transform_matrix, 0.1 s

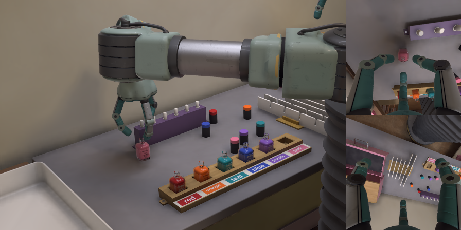R 433 -129 300, 0 0 -100, 0 100 0, 142, tips 0 -82 147, 71 41 147, -71 41 147. L 541 399 80, 0 0 -100, 56 -83 0, 46, tips 0 31 146, 27 -16 146, -27 -15 146. Base. Camera -531 749 616, 85 -34 -41, -40 -91 -6
right matrix: -1.000 0.003 -0.003 0.433 0.003 1.000 0.000 -0.129 0.003 0.000 -1.000 0.300; gripper: 0.142; thumb: 0.000 -0.082 0.147; index: 0.071 0.041 0.147; middle: -0.071 0.041 0.147
left matrix: 0.825 0.565 -0.004 0.541 0.565 -0.825 0.000 0.399 -0.003 -0.002 -1.000 0.080; gripper: 0.046; thumb: 0.000 0.031 0.146; index: 0.027 -0.016 0.146; middle: -0.027 -0.015 0.146
base: 0.000 0.000 0.000

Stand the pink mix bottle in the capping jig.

right matrix: -1.000 0.003 -0.002 0.433 0.003 1.000 0.001 -0.129 0.002 0.001 -1.000 0.300
left matrix: 0.825 0.565 -0.004 0.542 0.565 -0.825 0.000 0.398 -0.003 -0.002 -1.000 0.075; gripper: 0.047; middle: -0.026 -0.015 0.146
